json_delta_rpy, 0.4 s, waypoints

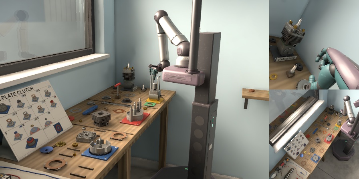R 461 -236 138, 41 -20 -89, 71 -55 44, 27, tips 16 18 107, 16 75 108, 6 43 74, -10 40 66, -22 39 59. Base. Camera -674 1647 618, 55 -79 -26, -82 -57 1

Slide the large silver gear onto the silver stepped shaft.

{"arm": {"position": {"x": -7.4, "y": -31.9, "z": -72.6}, "rotation": {"roll": 26.4, "pitch": 6.6, "yaw": -25.3}, "thumb": {"thumb_x": -0.2, "thumb_y": -0.2, "thumb_z": -0.3}, "index": {"index_x": 0.0, "index_y": 0.1, "index_z": 0.1}, "middle": {"middle_x": 0.0, "middle_y": 0.1, "middle_z": -0.5}, "ring": {"ring_x": 0.0, "ring_y": 0.0, "ring_z": 0.1}, "little": {"little_x": 0.2, "little_y": -0.2, "little_z": -0.6}}, "base": {"forward": -0.1, "left": 0.0, "turn_left": 0.0}}
